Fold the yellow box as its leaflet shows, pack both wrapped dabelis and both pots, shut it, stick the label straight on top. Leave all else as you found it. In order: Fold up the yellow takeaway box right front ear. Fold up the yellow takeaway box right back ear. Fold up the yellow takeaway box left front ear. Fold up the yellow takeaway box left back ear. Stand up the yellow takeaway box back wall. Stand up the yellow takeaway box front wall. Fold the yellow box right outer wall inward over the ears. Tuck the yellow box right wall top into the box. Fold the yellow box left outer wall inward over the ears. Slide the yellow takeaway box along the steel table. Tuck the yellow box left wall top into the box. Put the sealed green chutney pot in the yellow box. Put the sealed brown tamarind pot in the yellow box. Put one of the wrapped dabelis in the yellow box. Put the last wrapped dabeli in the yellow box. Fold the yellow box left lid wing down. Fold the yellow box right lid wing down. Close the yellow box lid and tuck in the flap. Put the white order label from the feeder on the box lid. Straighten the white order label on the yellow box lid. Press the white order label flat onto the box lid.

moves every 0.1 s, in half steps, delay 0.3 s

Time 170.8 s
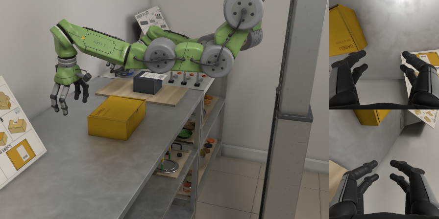C523 R446640694426549454467414462027t519478646i518522646m482521646r482478646e552606674 L423636578499599514451511414082t519549647i518451647m482451647r482549647e500586561

R494496533475530516500
R500498514486516508500
R502498502
hold
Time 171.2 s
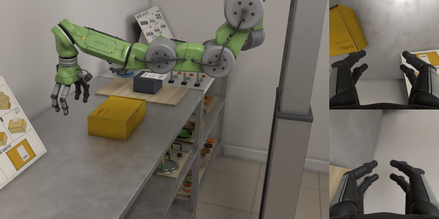C523 R443639704410528467473404493027t519478646i518522646m482521646r482478646e556611673 L424636578498599513451511414082t519549647i518451647m482451647r482549647e501587561

hold
B498502495
B492508483
B484517467
B477525451
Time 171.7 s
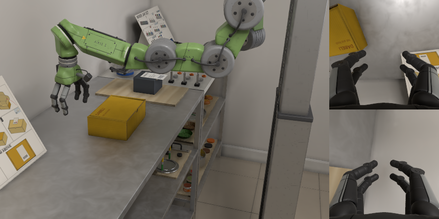C523 R443639705408525470474403498027t519478646i518522646m482521646r482478646e557612672 L423636578498599513450511414082t519549647i518451647m482451647r482549647e501587561

B472531439
R506492491 B469535431
B467537428
B468536429
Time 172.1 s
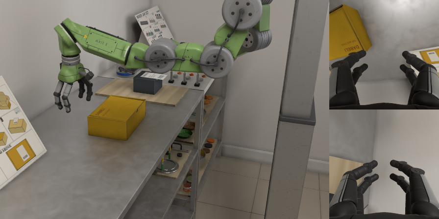C523 R456640711406526478474403500027t519478646i518522646m482521646r482478646e568612667 L426637586499599513443510418082t519549647i518451647m482451647r482549647e502587561

B471533435
B476528445
B482521459
B489512475
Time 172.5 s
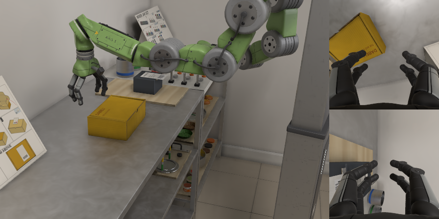C523 R491639716403525497475403505027t519478646i518522646m482521646r482478646e591612653 L437636600502599514428511431082t519549647i518451647m482451647r482549647e505587562

hold
hold
hold
hold
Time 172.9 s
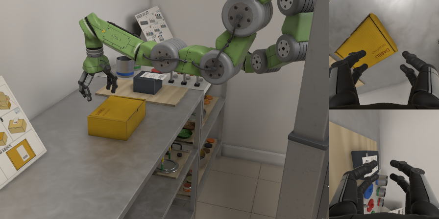C523 R512639716404525510475403508027t519478646i518522646m482521646r482478646e603612641 L443636608503599513420511441082t519549647i518451647m482451647r482549647e507587562

hold
hold
hold
hold
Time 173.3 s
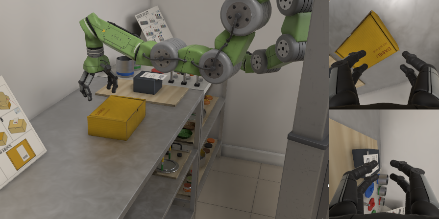C523 R512640718404526509475403508027t519478646i518522646m482521646r482478646e604612641 L443637610504599513420511441082t519549647i518451647m482451647r482549647e507587562

hold
R497532504 Lt500498500i500501500m500501500
R493562505 Lt500492500i500507500m500507500r500494500
R493576505500502500500 Lt500488500i500512500m500512500r500490500
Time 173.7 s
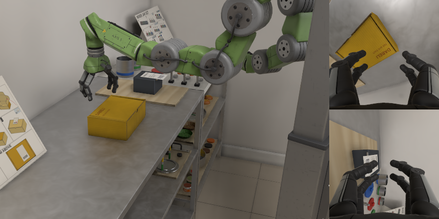C523 R512639717404525510475403508027t519478646i518522646m482521646r482478646e604612641 L443636609503599513420511441082t519549647i518451647m482451647r482549647e507587562

R491570505 Li500512500m500512500r500489500
R483554505 Lt500492500i500512500m500512500r500489500
R472530509 Lt500489500i500512500m500512500r500488500
R465510512 Lt500488500i500512500m500512500r500488500
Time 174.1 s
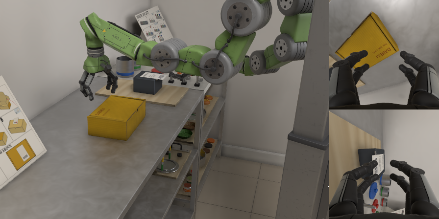C523 R511650718404525510476403508027t519478646i518522646m482521646r482478646e602614644 L443636609503599513420511441069t519541647i518457647m482457647r482544647e507587562

R466502510 Lt500496499i500505499m500505499r500495499
R479498504 Lt500486496i500520494m500520494r500480494
Lt500496500i500504500m500503500r500495500
Lt500490498i500512497m500512497r500487497
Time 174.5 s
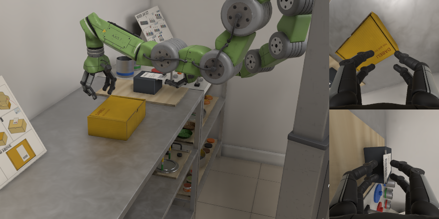C523 R506658720404525510476403508027t519478646i518522646m482521646r482478646e598613649 L443636609503599513420511441041t519528647i518471647m482472647r482530647e507587562

Lt500503501i500494502m500494502r500505502
Lt500504501
Li500493502m500493502
Li500497501
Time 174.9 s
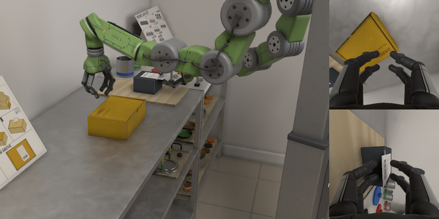C523 R503658721404525510475403508027t519478646i518522646m482521646r482478646e596613651 L443636609504599513420511441021t519519646i518482645m482482645r482518645e507587562

L500498498
hold
hold
hold
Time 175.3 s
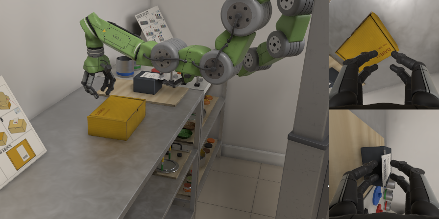C523 R503658721404525510475403508027t519478646i518522646m482521646r482478646e596613651 L443636609503599513420511441030t519523646i518477646m482478646r482523646e507587562

R500498498t500505500i500495500m500496500r500504500
R498498500
Rt500504500i500495500m500496500r500504500
Rt500504500i500495500m500496500r500504500
Rt500504500i500495500m500496500r500504500
Rt500504500i500495500m500496500r500504500
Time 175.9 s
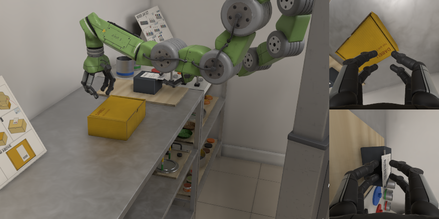C523 R502658721404525510475403508020t519482646i518518647m482519646r482481646e596612651 L443636609503599513420511441030t519523646i518477646m482477646r482523646e507587562

Rt500504500i500495500m500495500r500504500
Rt500504500i500495500m500496500r500504500
R502498498t500504500i500495500m500495500r500505500
Rt500504500i500495500m500495500r500505500
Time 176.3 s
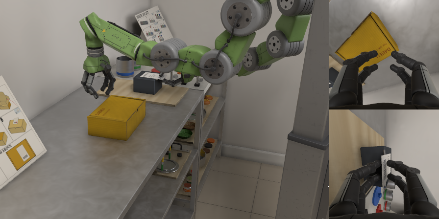C523 R502658721404525510475403508010t519487646i518513647m482514646r482485646e596612651 L443636609503599513420511441030t519523646i518477646m482477646r482523646e507587562

Rt500504500i500495500m500495500r500505500
R502494498t500504500i500499500m500498500r500505500
R500480498t500503499i500495498m500496498r500503499
R500462498t500507496i500487494m500489494r500509495
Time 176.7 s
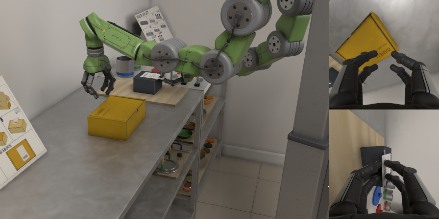C523 R502658721404525510475403508000t519492646i518507647m482509647r482491646e596612651 L443636609504599513420511441030t519523646i518477646m482477646r482523646e507587562

R500444498t500512494i500480490m500482491r500517491
R499430496t500513493i500480489m500483491r500523488
R495418483m500490495r500529486
R493426460502500498500t500513493m500494497r500523488
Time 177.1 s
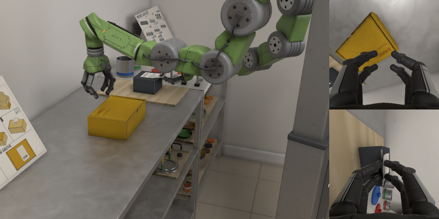C523 R503655721404526511475404509000t519493647i518506647m482505645r482488648e597612650 L443636609504599513420511441030t519523646i518477646m482477646r482523646e507587562

R478460431r500522489
R463486410498498498500m500492496
R455504397r500521490
R455500397499498496500
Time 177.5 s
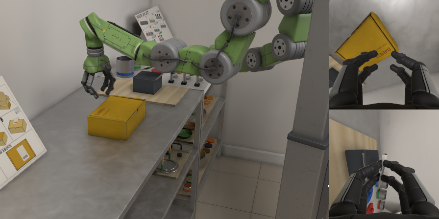C523 R501641718404526511475404508000t519493646i518505646m482498641r482488648e599611644 L443636609503599513420511441030t519523646i518477646m482477646r482523646e507587562

R458500393499496496500
R460498393
R460500393498498498500
R459500395499498496500
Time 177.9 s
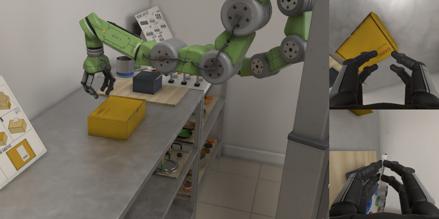C523 R493639698405529510472404509000t519493646i518505646m482498641r482488648e601613632 L443636609504599513420511441030t519523646i518477646m482477646r482523646e507587562

R459498395499496496500
R459500395
R459498395498498498500
R459500395499498496500
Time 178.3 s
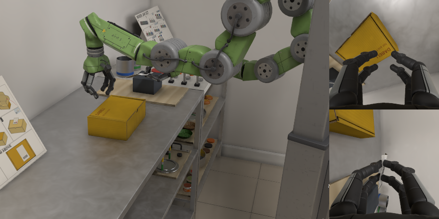C523 R484639676405532508469405509000t519493646i518505646m482498641r482488648e603614622 L443636609503599513420511441030t519523646i518477646m482477646r482523646e507587562

R458498395499496496500
R459500395
R459498395498498498500
R462498402499498496500
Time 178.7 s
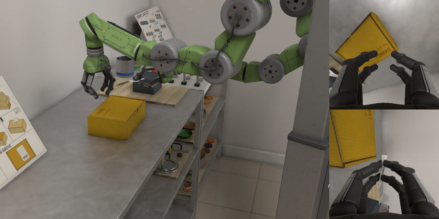C523 R476639655406534507467406509000t519493646i518505646m482498641r482488648e604612617 L443636609504599513420511441030t519523646i518477646m482477646r482523646e507587562

R477496437
R492496474
hold
R504498503t499514492i500481489r500520490
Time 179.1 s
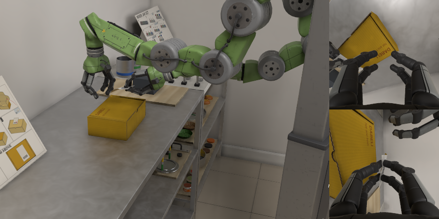C523 R467640633407537505464407509000t519493646i518505646m482498641r482488648e601608615 L443636609504599513420511441030t519523646i518477646m482477646r482523646e507587562

hold
hold
hold
hold
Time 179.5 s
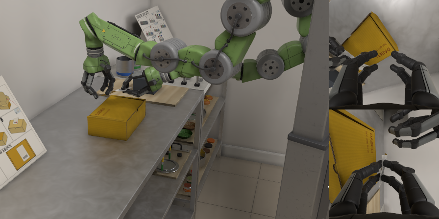C523 R466639630407537505463407509000t519493646i518505646m482498641r482488648e600607614 L443636609504599513420511441030t519523646i518477646m482477646r482523646e507587562

hold
hold
hold
R504512501 L509508528494488501500
R504526503 L514518557489478502500
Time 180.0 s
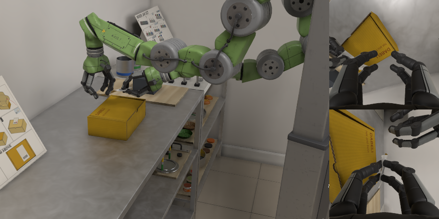C523 R466639630407537505463407509000t518494646i518505646m482498641r482488648e600607614 L443636609504599513420511441030t519523646i518477646m482477646r482523646e507587562

R504534503 L517524576487472502500
R502532502 L517524576487472502500
R502532500 L518526572487474502500
R502530498t500514493r500519491 L517530566489478502500
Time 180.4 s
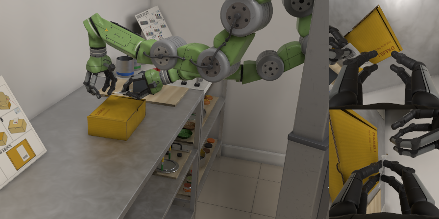C523 R466643630407537505463407509000t518494646i518505646m482498641r482488648e600608614 L444639616502600509426507433030t519523646i518477646m482477646r482523646e507586566

R503518496 L517542554495486503500
R503506496 L515550541500494502500
L510536522
hold
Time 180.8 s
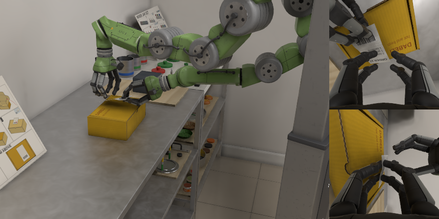C523 R466650631407537505463407510000t518494646i518505646m482498641r482488648e599610615 L447646631501600500439500421030t519523646i518477646m482477646r482523646e505581578

hold
L502500498t499497499
Lt499496499
hold
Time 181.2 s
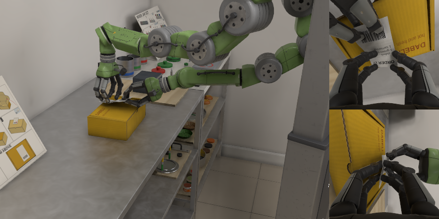C523 R466650631407537505463408510000t518494646i518505646m482498641r482488648e599611615 L448652635500600500440500420032t519525647i518477646m482477646r482523646e504581582

L502500500i500501500m500501500r500498500
L503506505t500494498i500507498m500507498r500493498
L506514509t500490497i500512497m500512497r500488497
L507518507i500511497r500490497
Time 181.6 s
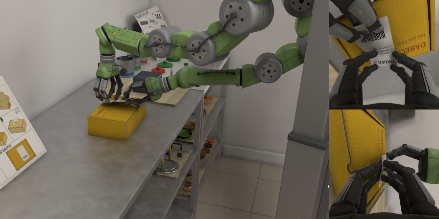C523 R466650631407537505463408510000t518494646i518505646m482498641r482488648e599610615 L448652635500600500440500420032t518525647i518477646m482477646r482523646e504581582

L505518505t500492498i500504499m500504499r500496499
Rt500515492m500492497r500518493 L504520503t499495499i500498501m500497501r500503501
L504518501t499497499i500494502m500494502r500506502
L504516499t499497499i500492503m500494502r500507502
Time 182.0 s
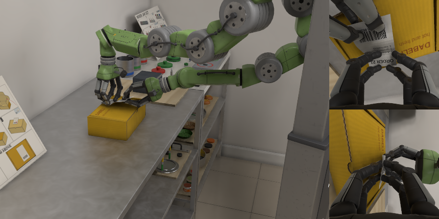C523 R466651631408538506463408510000t518493646i518504646m482498641r482488648e599610615 L448655636500600500440500420020t519524646i518488643m482488644r482512643e504581583

Rm500489495r500516494 L506512499500500500500t499498499i500491503m500495501r500506502
Lt499498500i500491504m500496501r500506502
Li500490504m500496501r500507502
Lt499499500m500496501
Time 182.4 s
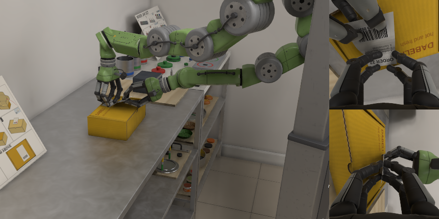C523 R466650631408538506463408509000t518493646i518504646m482500642r482489648e599610615 L448656636500600500440500420020t519524646i518488642m482484645r482514644e503581584

L504502499
R501494496 L504492499i500489504r500506502
R503492496498494502500 L504486499
R505490497498488502500 L506484499m500499500
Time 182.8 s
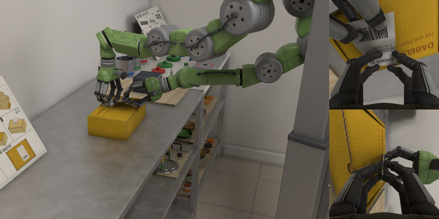C523 R466650631407538506463408509000t518493646i518504646m482500642r482489648e598610615 L448656636500600500441500420020t519525647i518488642m482481645r482516644e503580584

R509492495500484500500 Lt500496499i500499501m500502500r500499500
R509494494500480502500 Lt500492498i500505499m500507498r500494498
R507498495500482502500 Lt499489497i500509497m500510497r500490497
R505498495500486502500 L502498500i500507498m500507498r500493498
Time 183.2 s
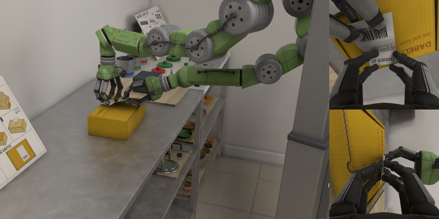C523 R466650631407537501463408508000t518493646i518504646m482499642r482488648e599611615 L448654636500600500441500420031t519527647i518480646m482479646r482521646e504580584

Rt501516491m499490495r500517493 Lt499492498i500502500m500501500r500499500
Lt499495498i500497501m500496501r500503501
Lt499497499i500495502m500495502r500505502
Li500494502m500495501r500506502
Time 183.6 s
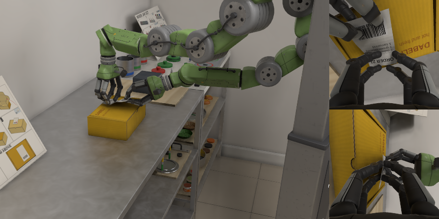C523 R468650631407537493462407505000t518493646i518504646m482498642r482488648e600614616 L448654636500600499441500420021t519524647i518487644m482487644r482513643e504580583

L504496501t500498500i500493502m500495501r500506502
L504484501
Ri499480488 L504472501m500497501r500503501
R502500498500492500500 L504468501i500499500m500499500r500501500
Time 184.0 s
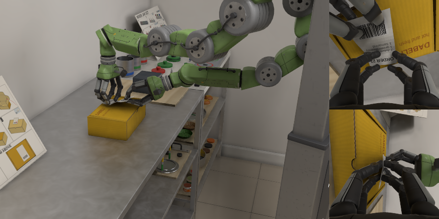C523 R468650630407537493462407504000t519494646i518505646m482498642r482488648e600614616 L448654636500600500441500420026t519525647i518484645m482482645r482517645e504580583

R502500498500488500500 L504474501t499494498i500502499m500502499r500498499
R500498500500486500500i499480489m499489494 L504482501i500503499m500503499r500497499
R500498498500486500500 Lt499496499i500497501m500497501r500503501
hold
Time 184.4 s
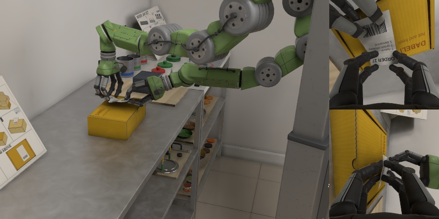C523 R468650630408537490462407503000t519494646i518505646m482498642r482488648e600615616 L448649636500600500440500420031t519526647i518480646m482479646r482520646e504579583

L502498498
hold
Lt499498500
L500498498
